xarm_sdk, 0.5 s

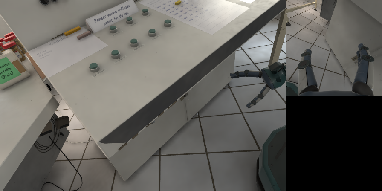R 356 126 580, 64 69 -35, 76 -49 43, 106, tips 0 -63 122, 10 62 123, -10 62 123. Camera 151 626 1025, 69 -37 -62, -62 -74 -25
arm.set_servo_cartesian([356.2, 125.7, 580.4, 129.1, -56.3, 103.1])
arm.set_gripper_position(850)
arm.move_thumb(0.0, -63.4, 122.3)
arm.move_index(9.7, 62.4, 123.3)
arm.move_middle(-9.7, 62.4, 123.3)

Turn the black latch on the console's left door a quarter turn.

arm.set_servo_cartesian([356.3, 125.9, 528.5, 129.1, -56.3, 103.0])
